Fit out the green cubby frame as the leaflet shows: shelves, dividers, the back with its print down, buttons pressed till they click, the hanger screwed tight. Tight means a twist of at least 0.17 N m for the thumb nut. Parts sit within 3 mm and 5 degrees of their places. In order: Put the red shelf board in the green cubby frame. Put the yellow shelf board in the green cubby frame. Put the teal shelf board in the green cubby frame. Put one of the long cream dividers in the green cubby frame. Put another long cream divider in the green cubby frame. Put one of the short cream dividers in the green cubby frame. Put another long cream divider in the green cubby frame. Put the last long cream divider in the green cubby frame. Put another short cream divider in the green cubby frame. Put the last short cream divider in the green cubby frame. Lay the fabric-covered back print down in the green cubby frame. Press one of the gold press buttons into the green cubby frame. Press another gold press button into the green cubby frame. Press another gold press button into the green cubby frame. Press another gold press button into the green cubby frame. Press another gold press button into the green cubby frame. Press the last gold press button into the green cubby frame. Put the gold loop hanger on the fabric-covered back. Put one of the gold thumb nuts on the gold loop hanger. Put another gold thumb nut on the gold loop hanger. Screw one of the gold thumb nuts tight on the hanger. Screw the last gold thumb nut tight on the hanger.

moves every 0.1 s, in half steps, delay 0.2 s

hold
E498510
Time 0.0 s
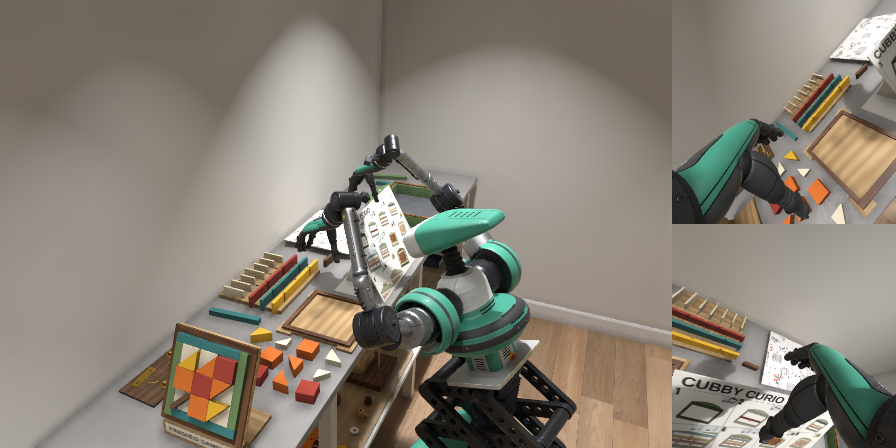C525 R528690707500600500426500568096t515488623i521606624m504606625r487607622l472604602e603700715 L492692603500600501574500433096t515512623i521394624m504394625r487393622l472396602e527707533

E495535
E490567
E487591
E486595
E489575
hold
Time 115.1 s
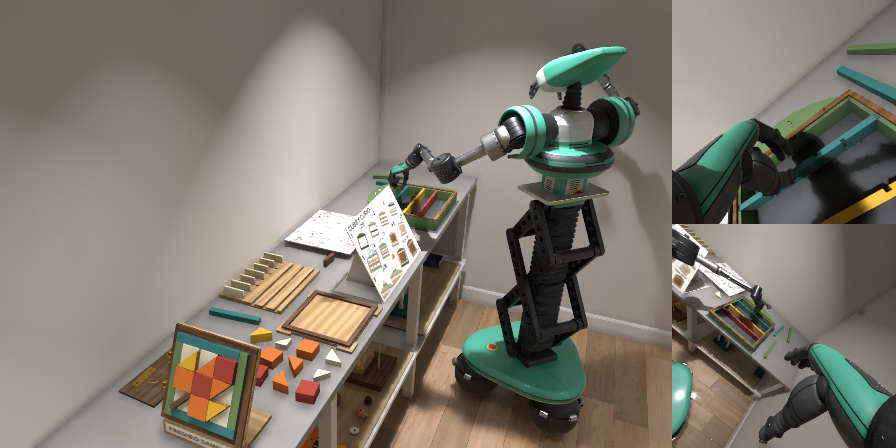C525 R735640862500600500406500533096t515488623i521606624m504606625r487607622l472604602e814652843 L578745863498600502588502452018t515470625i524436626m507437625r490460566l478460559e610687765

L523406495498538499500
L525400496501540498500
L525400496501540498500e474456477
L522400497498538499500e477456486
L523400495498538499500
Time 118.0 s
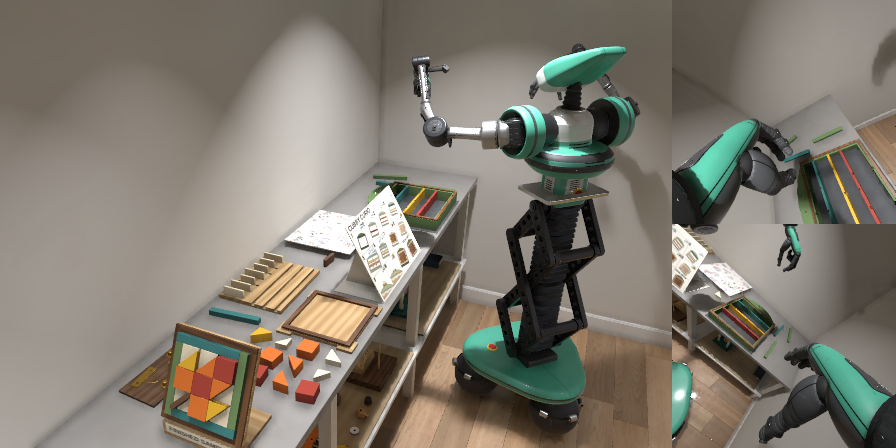C525 R735640862500600500406500533096t515488623i521606624m504606625r487607622l472604602e814652843 L602648859500600500473500404018t515470625i524436626m507437625r490460566l478460559e601654775

hold
hold
B498503501
B495508503
B491514505
B487520507
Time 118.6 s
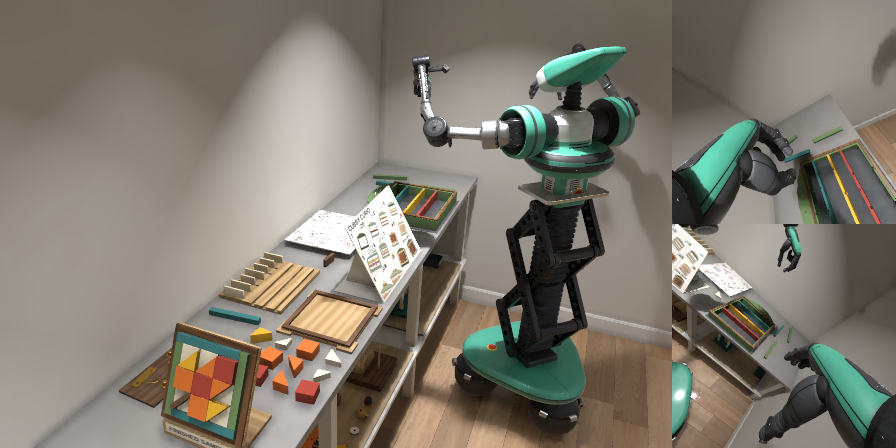C525 R734640862500600500405500533096t515488623i521606624m504606625r487607622l472604602e814652842 L602648859500600499473499404018t515470625i524436626m507437625r490460566l478460559e601654775

B483526509
B480531510
B478535512
L499498497 B475538513
B473541514
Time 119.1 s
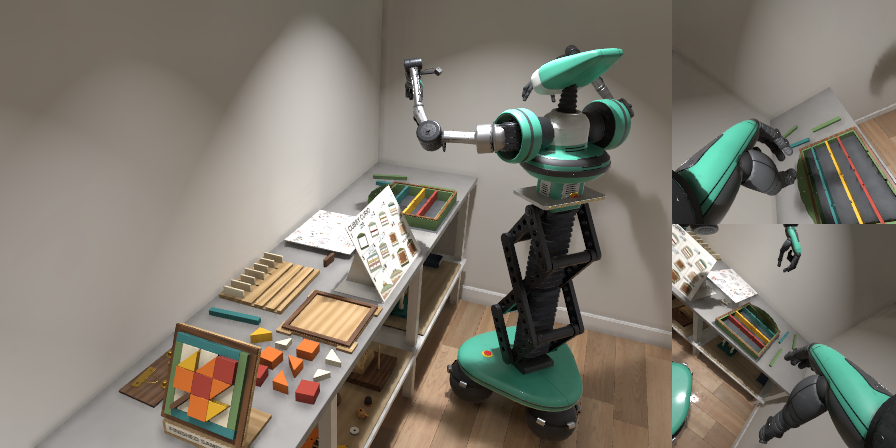C525 R722640850500600500405500530096t515488623i521606624m504606625r487607622l472604602e804652835 L590648844500600499476499403018t515470625i524436626m507437625r490460566l478460559e593654762

B472543515
B471544515
B471544515
B471544515
B473542515
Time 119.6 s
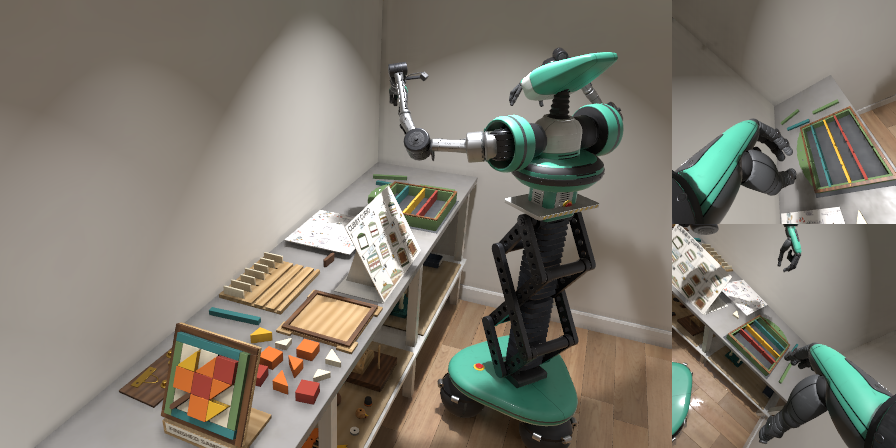C525 R702640830500600500403500525096t515488623i521606624m504606625r487607622l472604602e785652819 L570648817500600500481500402018t515470625i524436626m507437625r490460566l478460559e578654735

B474539513
B477536512
B479532511
B483527510
B486521507
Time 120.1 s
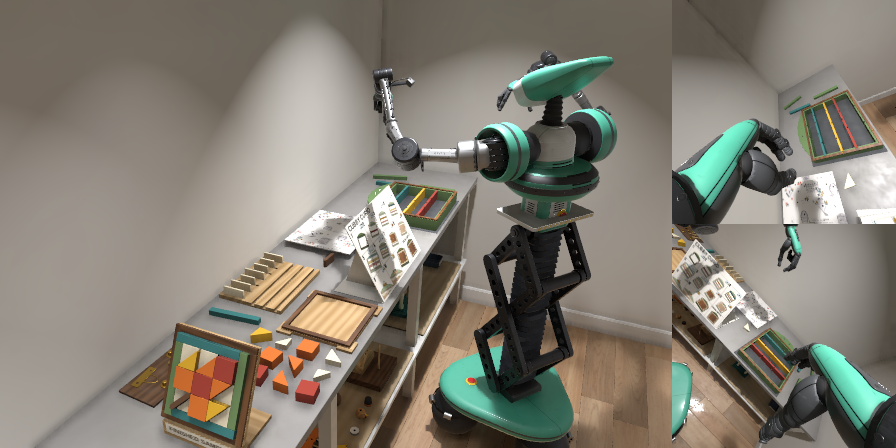C525 R684640809500600500402500520096t515488623i521606624m504606625r487607622l472604602e767652802 L553648790500600500486500401018t515470625i524436626m507437625r490460566l478460559e565654709

B490516505
B494510503
B498505502
B498504502
B496509503
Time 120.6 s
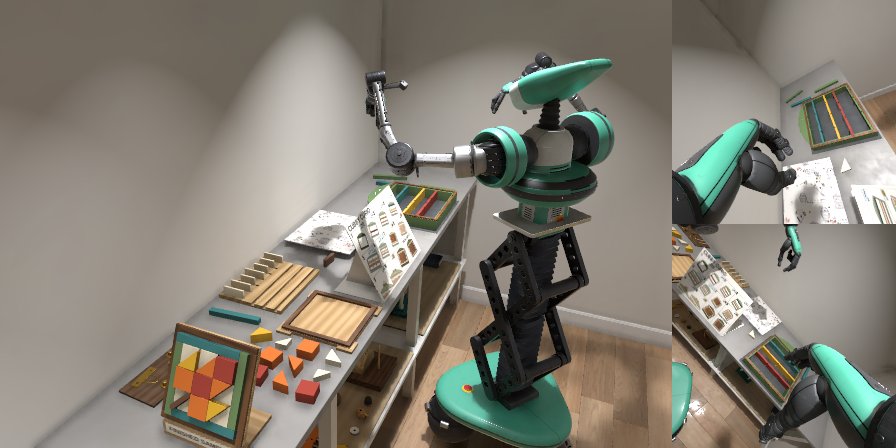C525 R677640800500600500402500518096t515488623i521606624m504606625r487607622l472604602e759652794 L546648778500600500488500401018t515470625i524436626m507437625r490460566l478460559e559654696

B493516505
B490523507
B487529510
B485534511
B483539512
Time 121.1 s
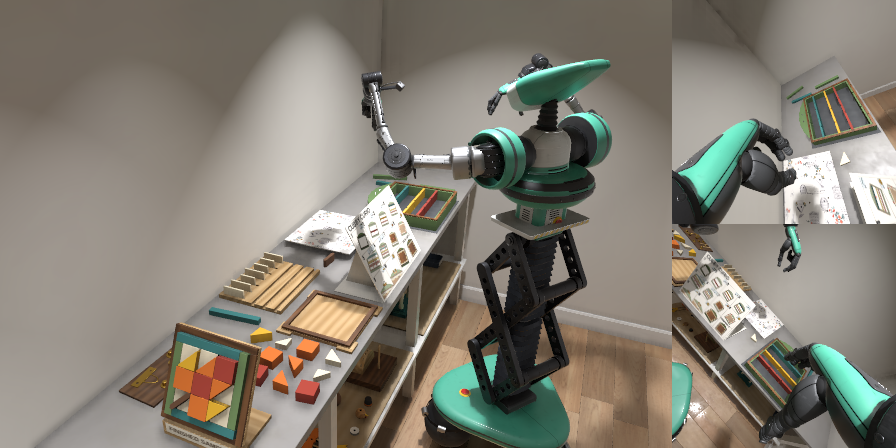C525 R671640795500600499401500517096t515488623i521606624m504606625r487607622l472604602e753652790 L540648771500600499489499401018t515470625i524436626m507437625r490460566l478460559e554654689

B481542513
B480545515
B479546516
B478548516
B478548516
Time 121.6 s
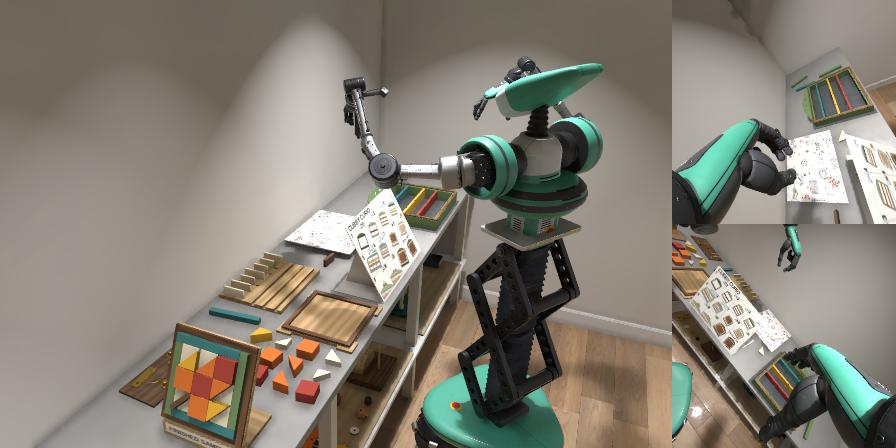C525 R652640776500600500401500512096t515488623i521606624m504606625r487607622l472604602e736652776 L523648746500600499494499400018t515470625i524436626m507437625r490460566l478460559e542654666

B479548515
B480545514
B481542514
B483539513
B485535511
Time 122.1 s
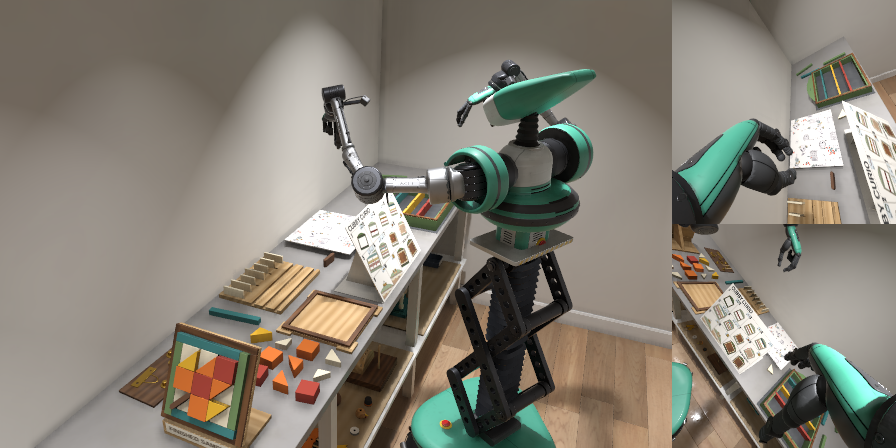C525 R632640753500600500400500507096t515488623i521606624m504606625r487607622l472604602e716652758 L504648716500600500499500400018t515470625i524436626m507437625r490460566l478460559e528654638

B487529509
B490523508
B493517506
B496510503
hold
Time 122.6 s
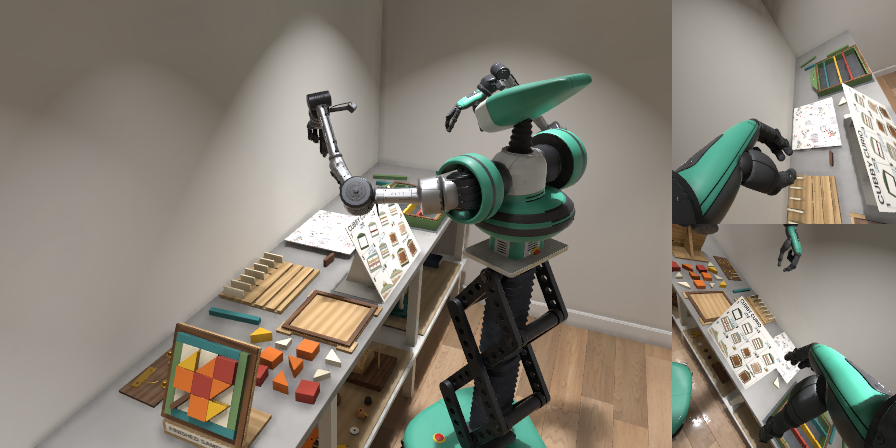C525 R619640738500600500400500503096t515488623i521606624m504606625r487607622l472604602e702652745 L493648697500600500503500400018t515470625i524436626m507437625r490460566l478460559e519654618

hold
hold
hold
hold
hold
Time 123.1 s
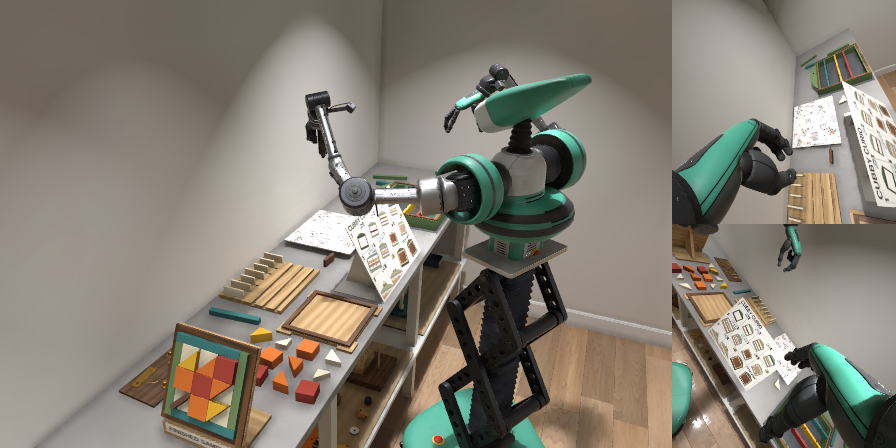C525 R619640738500600500400500503096t515488623i521606624m504606625r487607622l472604602e700652743 L493648696500600499503499400018t515470625i524436626m507437625r490460566l478460559e518654615

R498502499 L498504499
R502512501e496516502 L502512501e501516506
R500524503e492532504 L500524503e500532510
R500536503e490544507 L500536503e499544512
R499544502e490550507 L497544500e497552508
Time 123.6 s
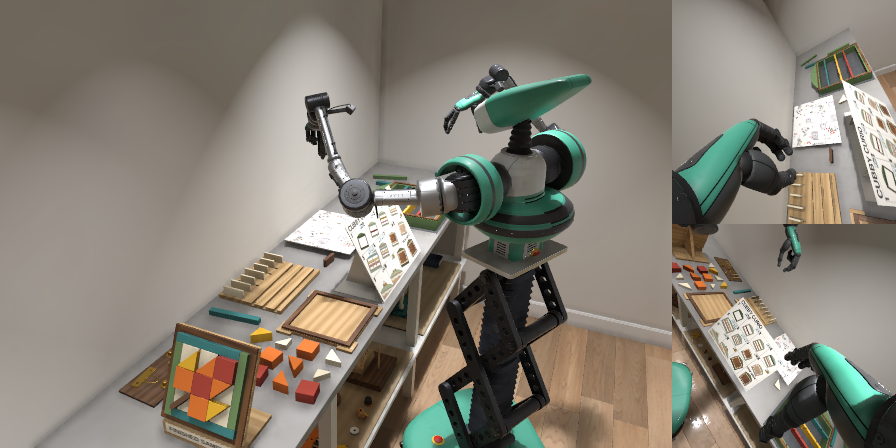C525 R619642737500600500400500503096t515488623i521606624m504606625r487607622l472604602e700652743 L493649695500600500503500400018t515470625i524436626m507437625r490460566l478460559e518655615

R498552499e494556505 L500552500e497558508
R498550499e496552505 L500552500e496556505
R500544500e495546506 L500544500e496550505
R502542501e493546507 L500542500e495548506
R502542501498500499500e493548507 L500542500498500499500e495548506
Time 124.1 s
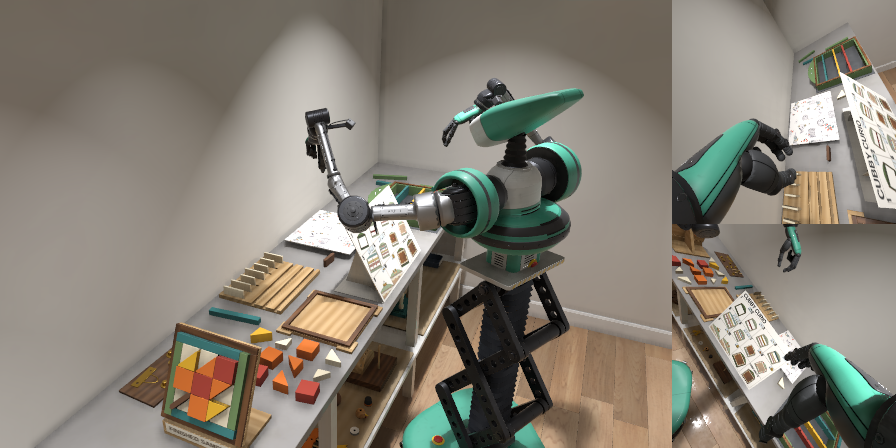C525 R618654738500600500400500503096t515488623i521606624m504606625r487607622l472604602e699665744 L492662696500600500503500400018t515470625i524436626m507437625r490460566l478460559e517668617

R499542502e494544508 L500542500e495546506
R499542502e494546508 L500542500e494548505
R500542500e493546510 L500542500e494550505
R500544500e493550510 L500544500e493552507
R500544500e493550510 L500544500e493554507
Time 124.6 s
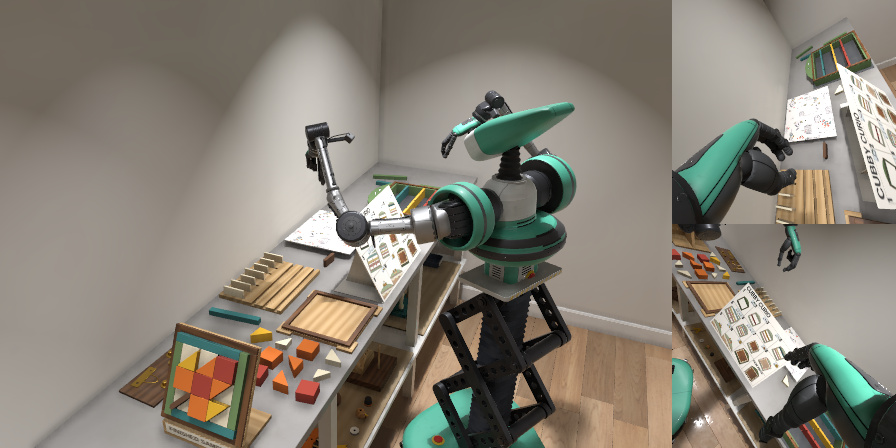C525 R618665738501600499400501503096t515488623i521606624m504606625r487607622l472604602e698677746 L492673696501600499503499400018t515470625i524436626m507437625r490460566l478460559e516681618

R500546500e493550510 L500546500e494554505
R500542500e493548510 L500542500e494550505
R500540500e493544510 L500540500e493546507
R501540498e493544510 L500540500e491548506
R501542498e492546511 L500542500e491550506
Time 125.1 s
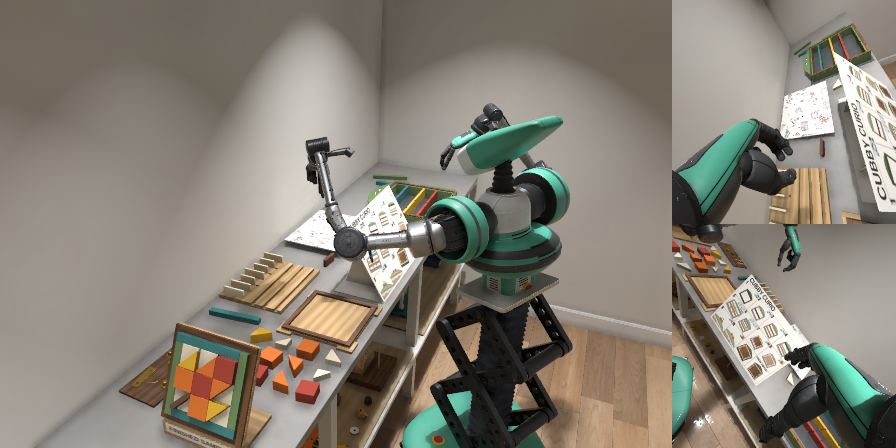C525 R618676738501600499400501503096t515488623i521606624m504606625r487607622l472604602e696690748 L492685696501600499503499400018t515470625i524436626m507437625r490460566l478460559e514694619

R500544500e492548511 L500544500e491552506
R500542500e491548513 L501542498e491552509
R500542500e491548513 L501542498e491552509
R501540498e491546513 L501538498e491550509
R501538498e491542513 L501536498e490548507
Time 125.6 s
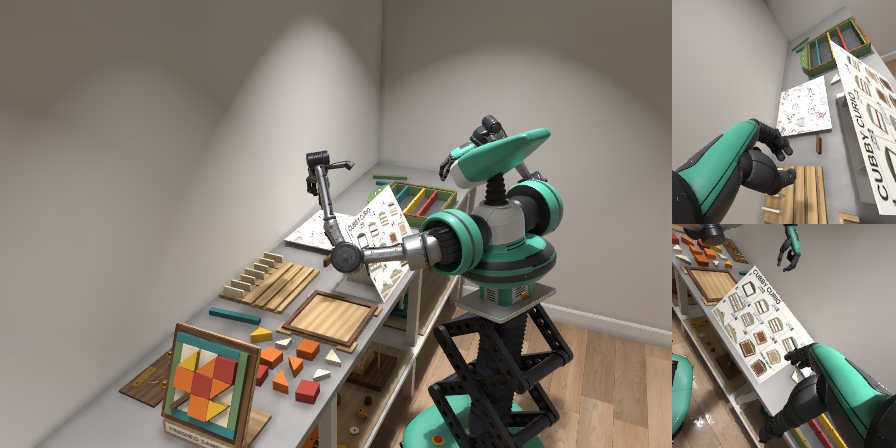C525 R618687738501600499400501503096t515488623i521606624m504606625r487607622l472604602e694702751 L492695696501600499503499400018t515470625i524436626m507437625r490460566l478460559e512707621

R502530497e485540517 L501530498e489546512
R502522497500500500500e483534517 L501522498500500500500e489538515
R501510498502500501500e487518511 L501508498502500501500e493522510
R501500498 L502498497
hold
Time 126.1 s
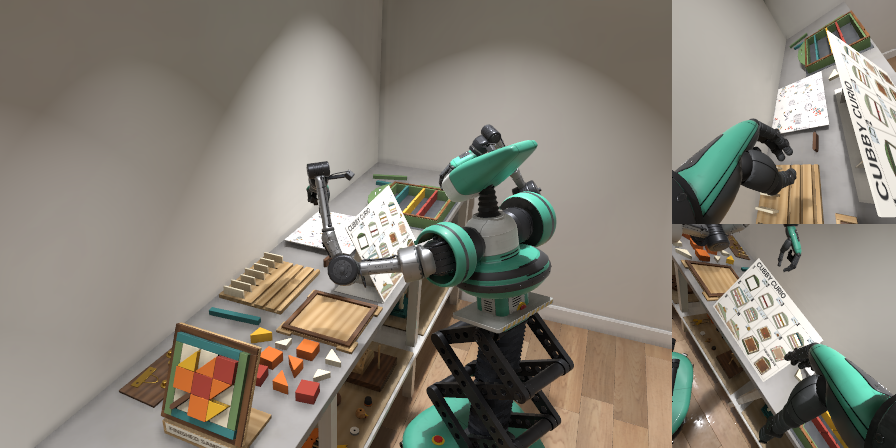C525 R618695737500600499400500503096t515488623i521606624m504606625r487607622l472604602e691712755 L492703696501600499503499400018t515470625i524436626m507437625r490460566l478460559e509719623

hold
hold
hold
L488512503500502503500e499498487
L474520501500506507500e497492470
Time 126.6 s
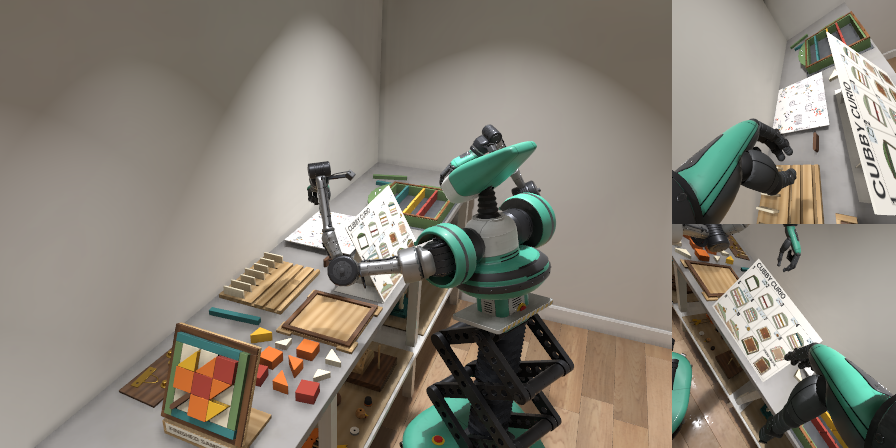C525 R619695737500600500400500503096t515488623i521606624m504606625r487607622l472604602e690713756 L493702695500600500503500400018t515470625i524436626m507437625r490460566l478460559e509720624

L450536498503512512500e497488453
L428550500504516518500e499498457
R500500500 L414560502505516521500
L410564501505518524500
L407564502505520524500
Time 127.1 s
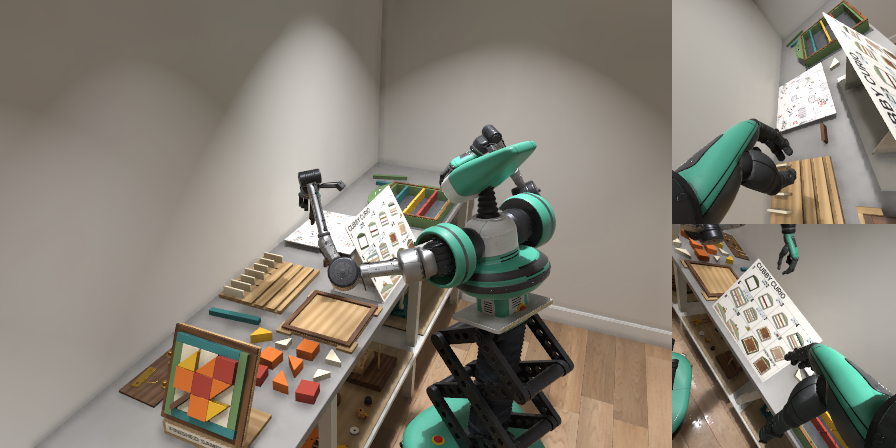C525 R619695737500600500400500503096t515488623i521606624m504606625r487607622l472604602e690713756 L481710696490600502495501400018t515470625i524436626m507437625r490460566l478460559e509718616

L408564500505520524500
L410566501505518524500
L408566500507518525500
L407566502507518525500
L407566502505520524500
